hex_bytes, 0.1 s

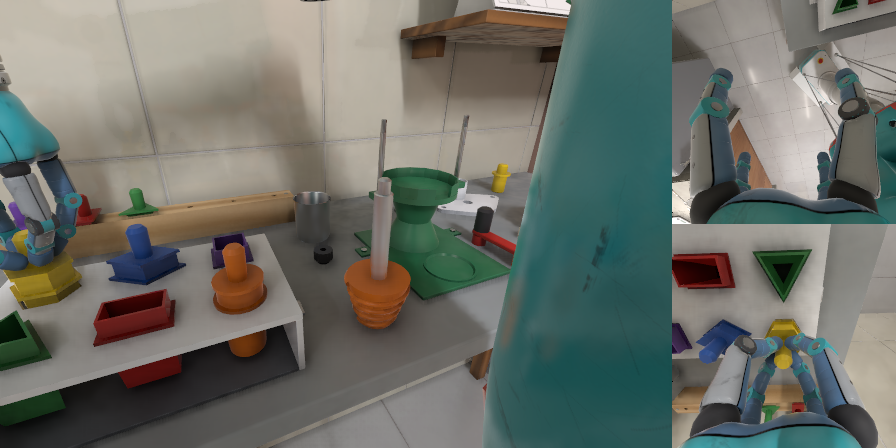R -262 133 229, 0 100 0, -92 0 40, 10, tips 0 -11 122, 10 0 123, 0 12 122, -12 0 123. L -342 -85 -31, 0 100 0, 56 0 83, 126, tips 0 73 123, 73 0 123, 0 -73 123, -73 0 123. Base. Head -56 25. Camera 244, 0 43 90, 100 0 0

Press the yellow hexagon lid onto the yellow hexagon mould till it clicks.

800800800800800800FFF800800800800800800800800800800800800800800800800800800000800800800800800800800800800800800800800800800800800
